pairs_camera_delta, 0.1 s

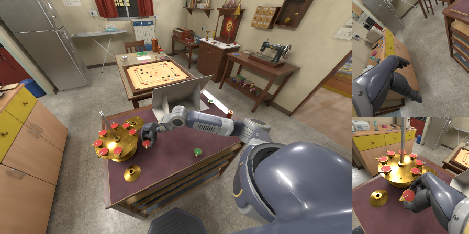R -145 127 581, -30 87 39, -76 -47 45, 22, tips 15 20 124, 15 70 125, 7 44 63, -10 42 57, -22 42 51. L -671 294 357, 0 70 71, 50 61 -61, 96, tips 15 12 123, 21 -106 124, 4 -106 125, -13 -107 122, -28 -104 102. Base. Head -25 45. Camera 1445, 0 -71 -71

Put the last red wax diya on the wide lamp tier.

R: position x=-9 y=-16 z=-22 rotation rx=-0.5 ry=-6.3 rz=-6.4 grip=-15 thumb thumb_x=+1 thumb_y=+14 thumb_z=-3 index index_x=+2 index_y=-13 index_z=-4 middle middle_x=+0 middle_y=+0 middle_z=+0 ring ring_x=+0 ring_y=+0 ring_z=+0 little little_x=+0 little_y=+0 little_z=-1 | L: position x=+0 y=+0 z=+1 rotation rx=-0.1 ry=+0.0 rz=+0.0 | base forward=+0 left=+0 turn_left=+0.0
